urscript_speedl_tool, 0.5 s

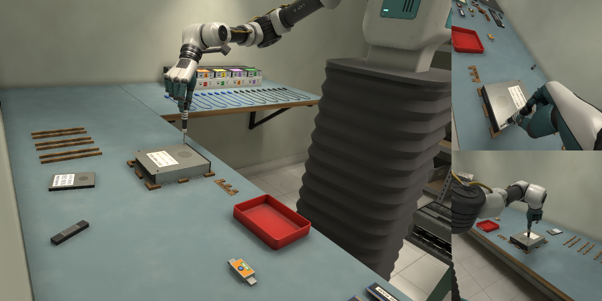R -98 268 915, 0 100 -8, -30 -8 -95, 2, tips 21 36 123, 16 61 125, 7 45 63, -10 43 57, -20 38 54. Base. Camera 1226, 4 40 92, 100 -9 0

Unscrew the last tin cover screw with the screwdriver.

speedl(in_tool([-0.002, 0.006, -0.001, 0.03, 0.05, -0.65]), a=5)
rq_move(255)
set_thumb([0.000, 0.000, 0.000])
set_index([0.000, 0.000, 0.000])
set_middle([0.000, 0.000, 0.000])
set_ring([0.000, 0.000, 0.000])
set_little([0.000, 0.000, 0.000])
set_base([0.000, 0.000, 0.000])
